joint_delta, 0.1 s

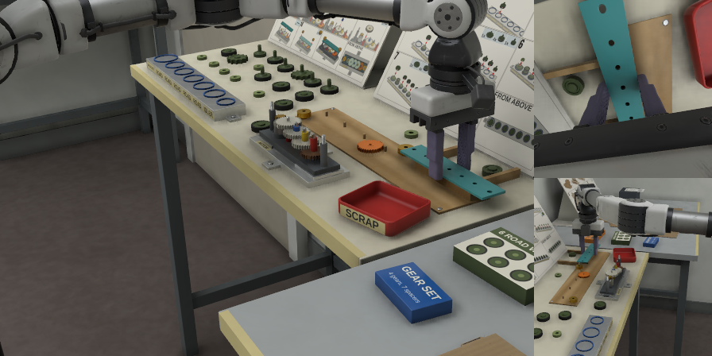R joints -24 93 94 65 86 88 32, 877 -96 29, 0 -1 -100, -96 -29 0, 39. Torso joints 567. Camera 478 -1053 508, 13 89 -43, 98 -17 -6

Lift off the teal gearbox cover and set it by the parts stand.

R498496502502502496500492
